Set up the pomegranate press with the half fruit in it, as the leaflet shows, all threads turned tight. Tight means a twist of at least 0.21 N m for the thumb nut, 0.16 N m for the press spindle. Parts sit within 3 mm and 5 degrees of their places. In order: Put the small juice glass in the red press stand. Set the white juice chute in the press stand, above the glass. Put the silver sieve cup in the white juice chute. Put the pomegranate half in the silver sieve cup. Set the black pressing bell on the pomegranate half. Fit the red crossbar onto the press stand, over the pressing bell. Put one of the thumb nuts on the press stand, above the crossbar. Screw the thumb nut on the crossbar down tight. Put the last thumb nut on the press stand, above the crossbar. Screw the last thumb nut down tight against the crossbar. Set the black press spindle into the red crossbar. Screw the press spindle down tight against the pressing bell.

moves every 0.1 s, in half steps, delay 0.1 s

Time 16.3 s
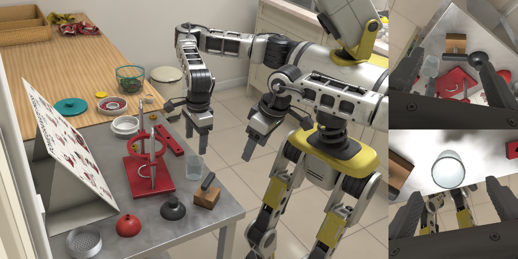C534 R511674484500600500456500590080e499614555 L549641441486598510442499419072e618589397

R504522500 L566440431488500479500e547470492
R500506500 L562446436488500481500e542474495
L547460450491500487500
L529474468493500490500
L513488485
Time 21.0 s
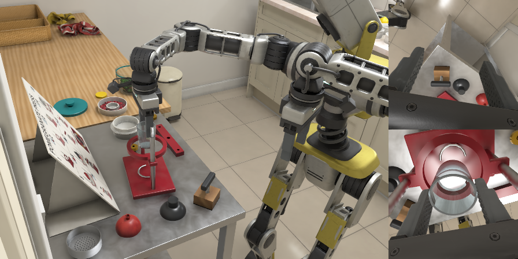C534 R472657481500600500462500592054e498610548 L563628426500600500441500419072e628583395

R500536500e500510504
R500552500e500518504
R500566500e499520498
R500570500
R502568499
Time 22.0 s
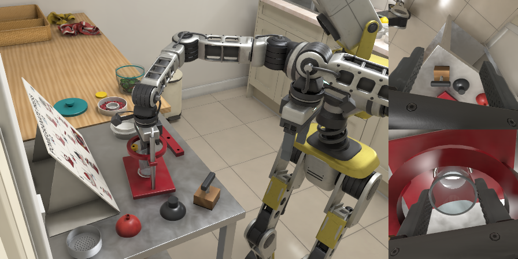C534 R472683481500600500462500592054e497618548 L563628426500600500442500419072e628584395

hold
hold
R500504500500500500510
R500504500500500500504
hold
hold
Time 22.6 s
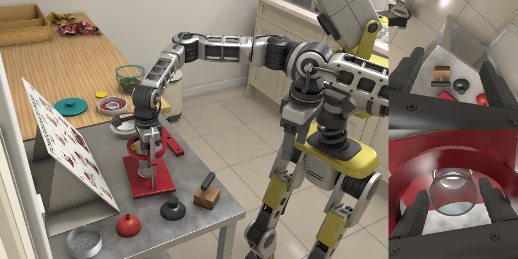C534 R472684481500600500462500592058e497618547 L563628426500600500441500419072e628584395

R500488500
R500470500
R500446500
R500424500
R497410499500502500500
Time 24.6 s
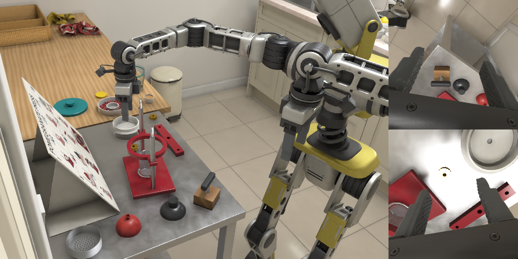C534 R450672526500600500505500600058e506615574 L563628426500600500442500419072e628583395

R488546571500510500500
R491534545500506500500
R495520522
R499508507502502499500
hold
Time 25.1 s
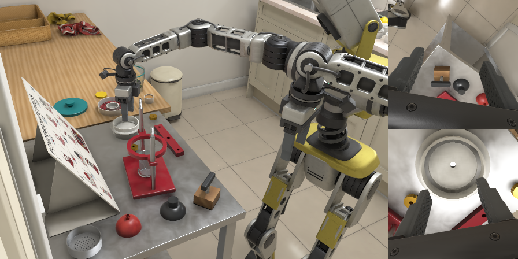C534 R448682540500600500512500599058e508617578 L563628426500600500442500419072e628583395

R500500500
hold
R498502501500500500540
R495506498500500500540
R492512497500500500540
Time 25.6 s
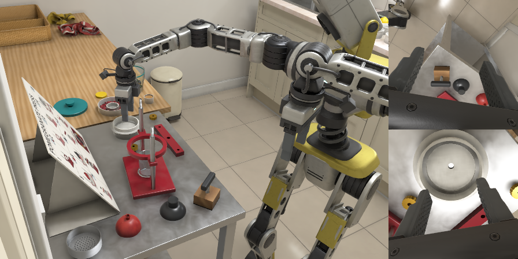C534 R448682540500600500512500599079e508617578 L563628426500600500441500419072e628583395

R491518500500500500516
R491522500
R493526499
R496526500
R498524501
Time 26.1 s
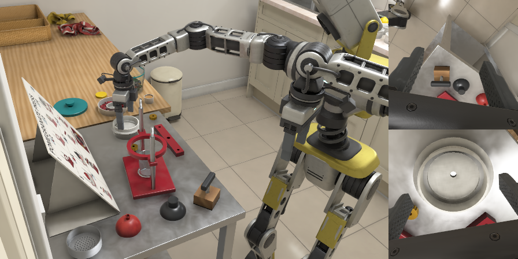C534 R446688540501600500512500599110e506618575 L563628426500600500441500419072e628583395

R500518500
R500514500
hold
R500502500
hold
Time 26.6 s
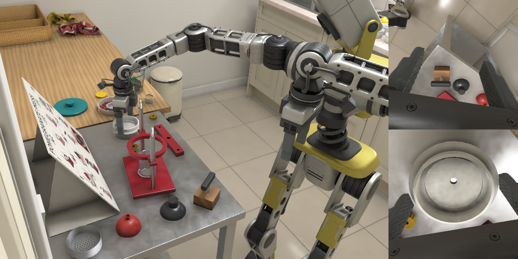C534 R446692540500600500512500599110e506619575 L563628426500600500441500419072e628583395

hold
R500500500500500500480
hold
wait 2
R500496500
R500478496500500500496
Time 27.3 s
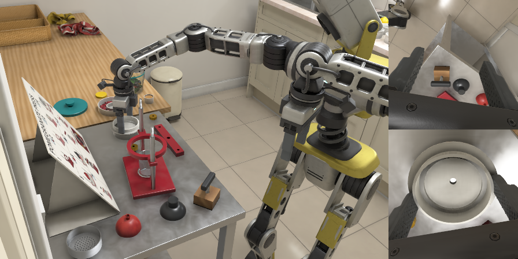C534 R446692540500600500512500599093e506619575 L563628426500600500442500419072e628583395

R499452489
R497426468e494480492
R495410445500502500500e485476474
R492408426500504500500e480478456
R494414416500504500500e477478445
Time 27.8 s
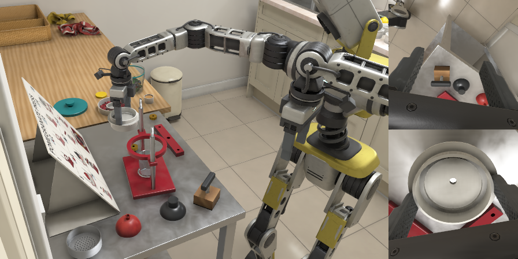C534 R445674531500600500513500599093e503614570 L563628426500600500441500419072e628583395

R499426404e477478436
R503440394500502500500e478478424
R506458387500504500500e480480416
R508468382e486482409
R515476381500502500500
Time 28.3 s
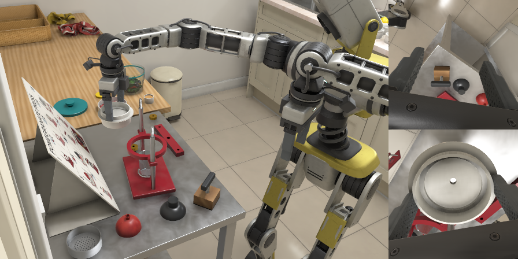C534 R445658503500600500516500599093e498609548 L563628426500600500442500419072e628583395

R525480385501504502500
R548488400
R574496425498504501500
R591508472
R596516513499504498500
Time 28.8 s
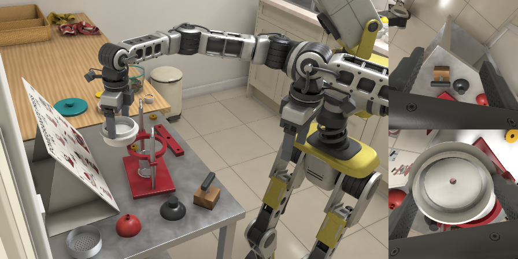C534 R458654476499600500520500598093e497608539 L563628425500600500441500419072e628583395

R576520527
R548518521
R523512511
R508506503
hold
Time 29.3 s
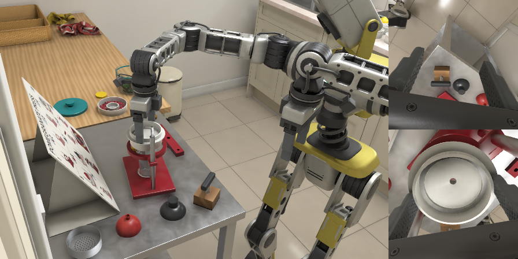C534 R472658481500600500521500598093e497610548 L563628426500600500442500419072e628583395

hold
R499504503
R499510503
R500516500
R500520500
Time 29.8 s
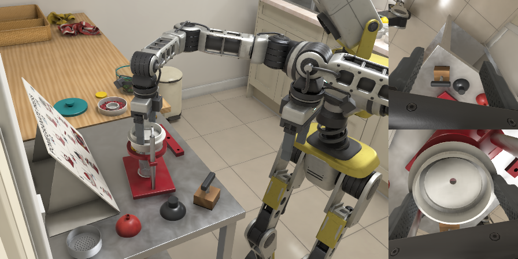C534 R472660481500600500521500598093e497610548 L563628426500600500442500419072e628583395

R500522500
R500524500
R500524500
R500522500
R500518500
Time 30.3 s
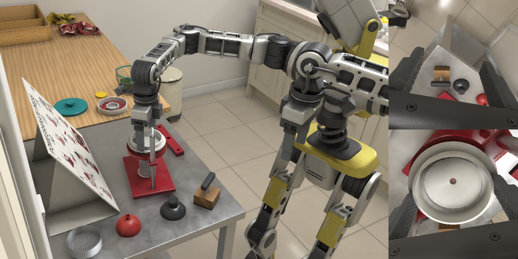C534 R472666481500600500521500598093e497613548 L563628426500600500442500419072e628583395

R500510500
R500504500
hold
hold
R500502500500500500510
hold
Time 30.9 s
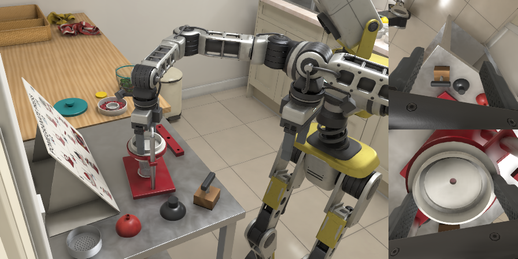C534 R472668481500600500521500598096e497613548 L563628426500600500442500419072e628583395

hold
hold
R500490500e502488504
R500476500
R502452499
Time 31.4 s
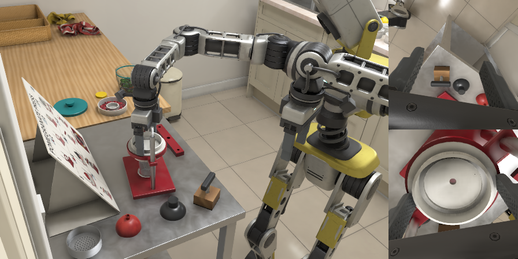C534 R472667481500600500521500598103e497611548 L563628426500600500442500419072e628583395

R503428501
R504412503
R504404503
R504406503
R504412503
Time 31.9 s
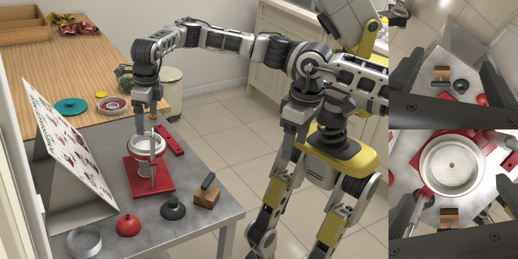C534 R473645481500600500521500598103e498604547 L563628426500600500442500419072e628583395

R503428501
R503450501
R502474499
R500490500
hold
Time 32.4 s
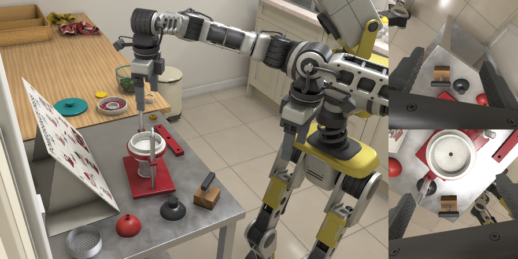C534 R474631481500600500521500598103e499599545 L563628426500600500441500419072e628583395

hold
hold
B501500496
B503500486
B507500471
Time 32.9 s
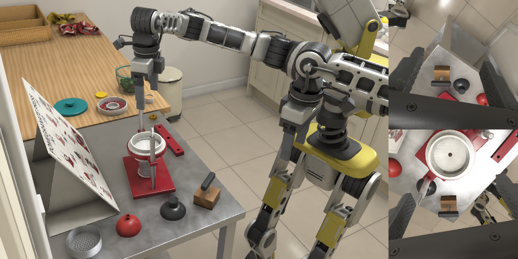C534 R473631484500600500523500597103e499599547 L562628426500600500440500420072e626583395

L496500502 B510500457
R497502504500502500500 B513499445
B515499436
B517499431
B517499429
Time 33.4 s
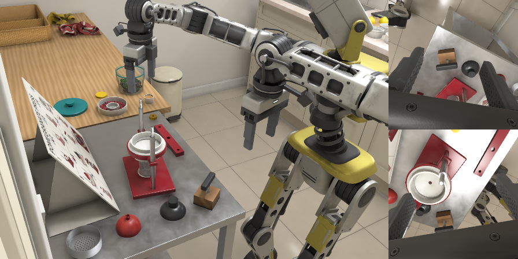C534 R465631511500600500544500590103e504599567 L539628436500600500424500434072e595583392

L500500500 B516499432
B515499438
B513499446
B510499458
L502500499 B506500472
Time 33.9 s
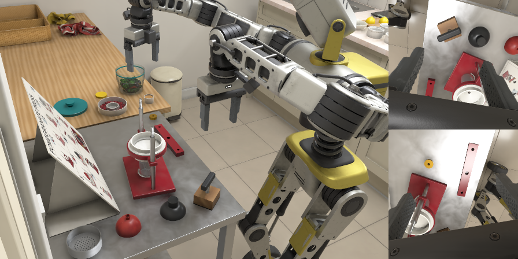C534 R464631540500600500562500578103e514599587 L519628451500600500412500453072e564583395

R501498497 B502500487
R500498496 L503500496 B500500493
B500500487
B501500473
B501500461
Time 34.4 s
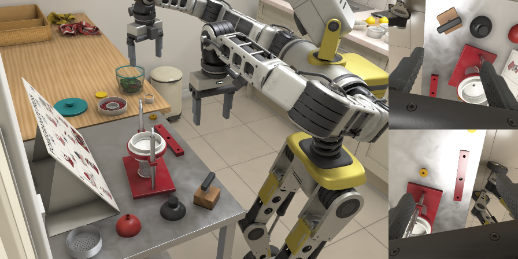C534 R466631549500600500567500574103e519599592 L516628456500600500409500459072e557583398

R502500504 L499500503 B501500450
L499500503 B501500441
R501500502 B501500434
B501500429
R501500502 B501500425
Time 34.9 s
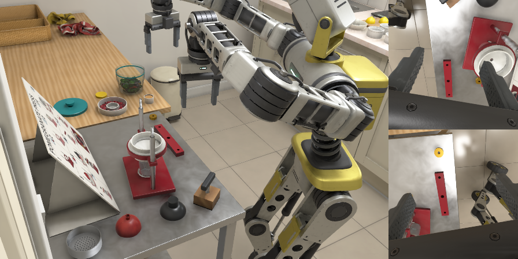C534 R480631580500600500582500557103e542599609 L508628478500600500402500480072e534583411

B501500424
B501500425
B501500428
B501500432
B500500439
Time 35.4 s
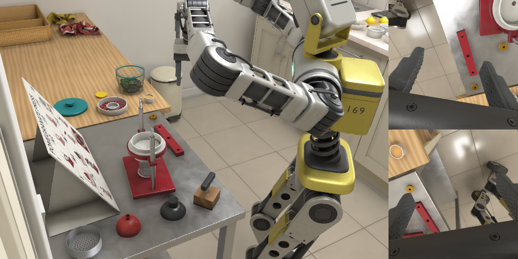C534 R507631611500600500595500532103e574599622 L505628506500600500400500508072e512583435

B500500448
R499500498 B501500458
B501500469
L499500498 B500500482
R499500498 B500500493
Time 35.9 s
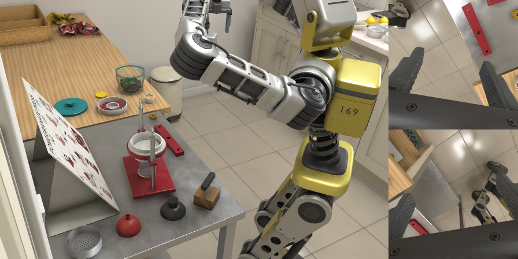C534 R524631624500600500598500517103e592599625 L507628520500600500403500523072e503583449

R498498496
L499500498
hold
hold
L500500500
hold
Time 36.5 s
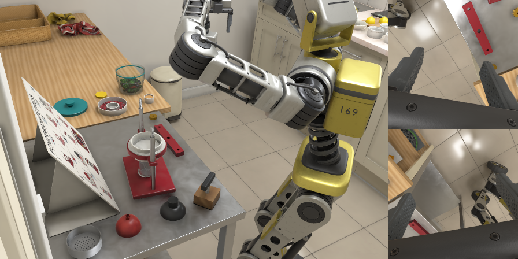C534 R524631624500600500598500517103e592599625 L507628520500600500403500523072e503583448

hold
L498500496500500500533
L489506483
L479512463
L464520437
L455528418
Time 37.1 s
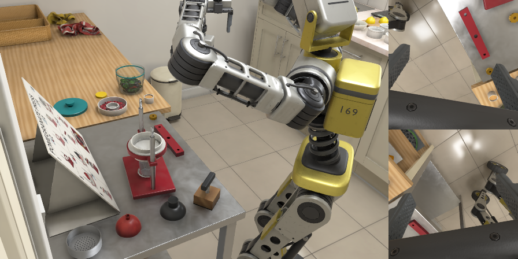C534 R524631624500600500598500517103e592599625 L502630512500600500403500523105e503587440

L449532407e513532413
L449534402e519534412
L453534401e525534416
L456536399
L459536400
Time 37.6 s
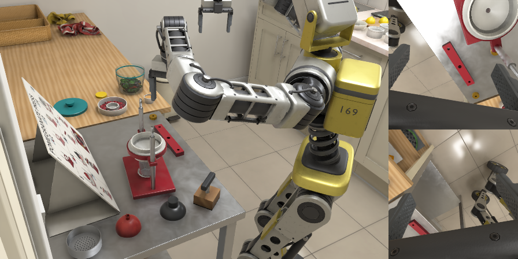C534 R524631624500600500598500517103e592599625 L488640485500600500403500523105e508596417

L461538399
L463538398
L467538398
L469540397
L471540396
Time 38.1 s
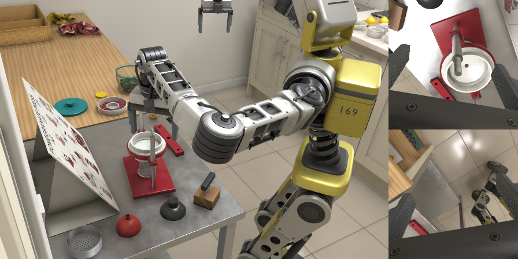C534 R524631624500600500598500517103e592599625 L478651457500600500403500523105e520607399

L470542399
L466544401
L461546403
L455548406
L446552415500498500500
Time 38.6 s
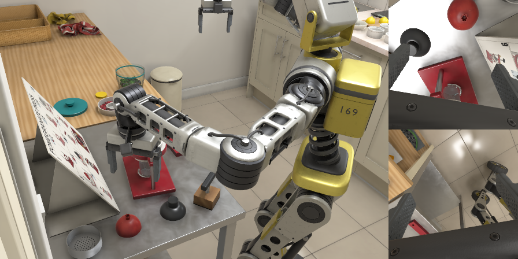C534 R524631624500600500598500517103e592599625 L468663430500600500403500523105e529613392

Re500502500 L439556423e485498510
L429558435
L419556444
L419558453
L422554460
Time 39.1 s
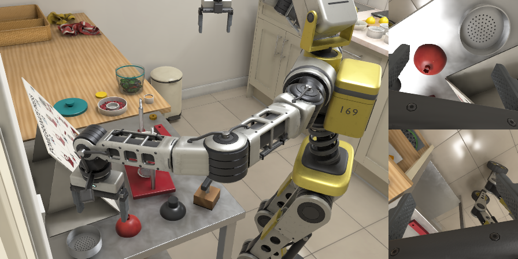C534 R524631624500600500598500517103e592599625 L448679412501600501402501522105e518614400

L443544475499500503500
L465530488
L483514497
hold
hold
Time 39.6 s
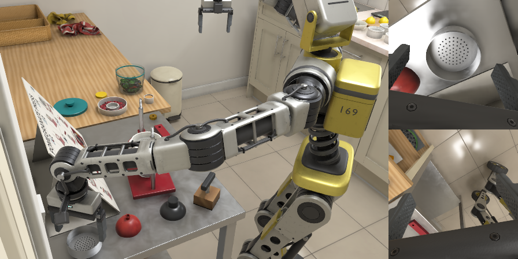C534 R524631624500600500598500517103e592599625 L440686408500600500402500522105e511617409

hold
L499518512
L499536521
L500544518
L500540509
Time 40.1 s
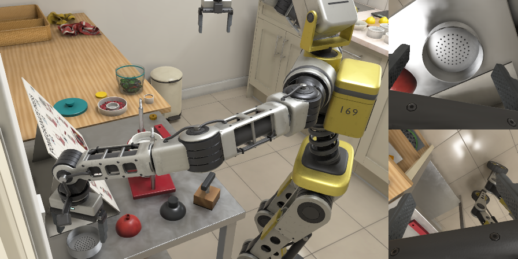C534 R524631624500600500598500517103e592599625 L440692411500600500402500522105e510620411

L501524502
L500508500
hold
hold
L500500500500500500476
hold
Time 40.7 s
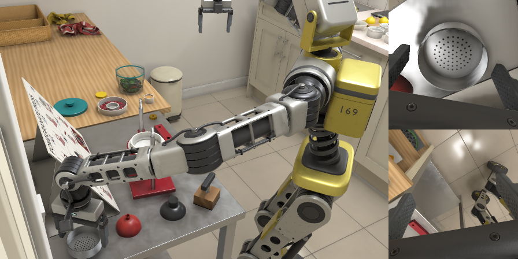C534 R524631624500600500598500517103e592599625 L440695412500600500402500522100e509621411

hold
hold
L500496500500500500496
L507482501
L517460503500502500500e517472471
L535434503500504500500e539462452
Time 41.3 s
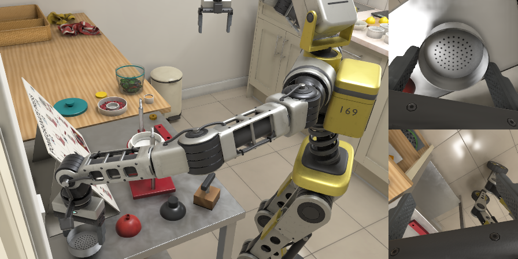C534 R524631624500600500598500517103e592600625 L441691412500600500403500523084e511618408

L551416504500506500500e557464440
L560406504500506500500
L563406505501506497500
L561404505501508497500
L560402508500508500500
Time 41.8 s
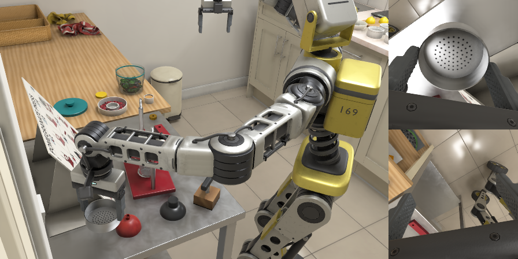C534 R524631624500600500598500517103e592599625 L457667413500600500404500529084e527612393

L558402518500508500500
L553404530499508498500
L538410550501510497500
L524418571501512497500
L503438592499512498500
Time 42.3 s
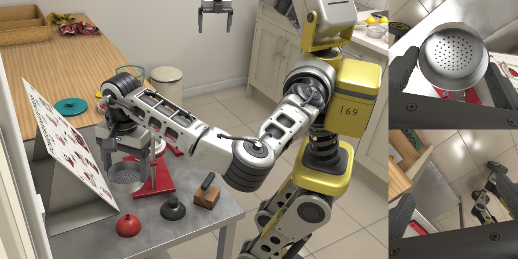C534 R524631624500600500598500517103e592599625 L469642424500600500407500537084e530610392

L486458603500512500500e446460545
L473478607500512500500
L464490607500512500500
L463502610502512499500
L469506609503512501500
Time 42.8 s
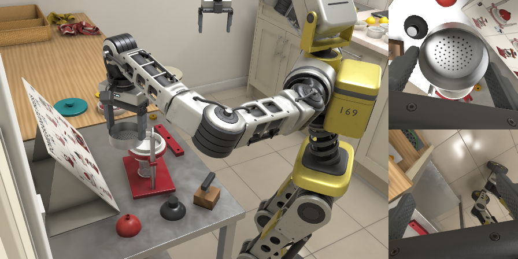C534 R524631624500600500598500517103e592600625 L462636453501600499412501547084e514601407

L483512609501514502500
L502522606501516502500
L532538587500518500500e481500529
L555552562500516500500e496506504
L554564538502514499500
